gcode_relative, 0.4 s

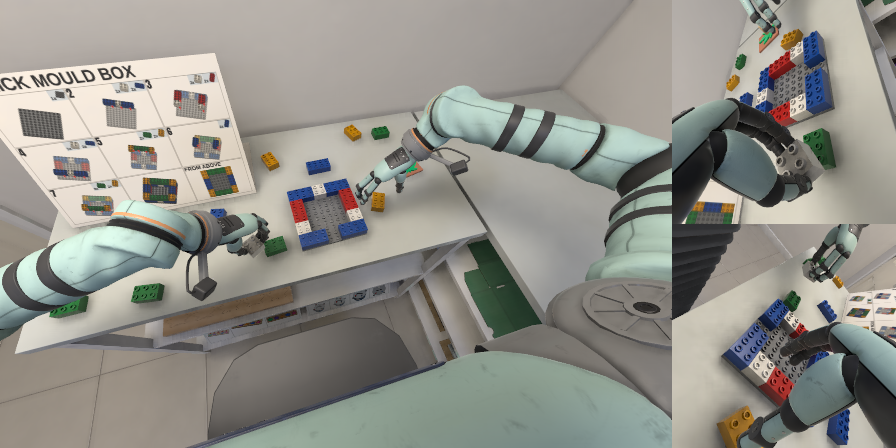R 421 -220 88, 0 0 -100, -4 100 0, 78, tips 13 -6 105, 20 84 105, 5 85 105. L 369 70 84, 5 3 -100, -55 83 0, 25, tips 13 -20 104, 20 -58 105, 6 -59 105. Base. Head -15 53. Camera 139 -20 529, 46 -16 -87, -26 -96 4

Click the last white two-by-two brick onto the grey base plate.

T1 G91 G1 X0.0 Y-0.3 Z-0.1 A0.0 B0.0 C0.0 S78.5
T2 G91 G1 X5.6 Y-51.9 Z0.0 A1.1 B-1.4 C16.3 S10.5
